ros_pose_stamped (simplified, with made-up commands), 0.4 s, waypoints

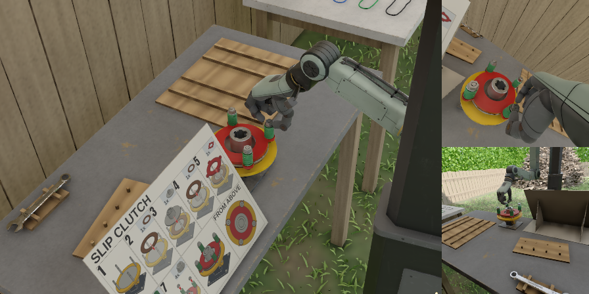R 206 444 143, 0 0 -100, 30 95 0, 12, tips 22 34 129, 23 78 131, 8 52 89, -13 49 79. Base. Camera -866 82 1149, 66 31 -69, 37 -93 -6
pose: {position: {x: 0.2063, y: 0.4442, z: 0.1430}, orientation: {x: -0.151, y: -0.989, z: 0.000, w: 0.001}}
gripper: {position: 0.0117}
thumb: {thumb_x: 0.0220, thumb_y: 0.0344, thumb_z: 0.1291}
index: {index_x: 0.0232, index_y: 0.0784, index_z: 0.1307}
middle: {middle_x: 0.0079, middle_y: 0.0522, middle_z: 0.0890}
ring: {ring_x: -0.0133, ring_y: 0.0486, ring_z: 0.0792}
base: {forward: 0.0000, left: 0.0000, turn_left: 0.000}

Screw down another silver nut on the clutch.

pose: {position: {x: 0.2058, y: 0.4462, z: 0.1434}, orientation: {x: 0.083, y: -0.997, z: 0.001, w: 0.000}}
gripper: {position: 0.0116}
thumb: {thumb_x: 0.0218, thumb_y: 0.0343, thumb_z: 0.1291}
index: {index_x: 0.0231, index_y: 0.0783, index_z: 0.1306}
middle: {middle_x: 0.0079, middle_y: 0.0526, middle_z: 0.0886}
ring: {ring_x: -0.0133, ring_y: 0.0485, ring_z: 0.0788}
base: {forward: 0.0001, left: 0.0000, turn_left: 0.000}
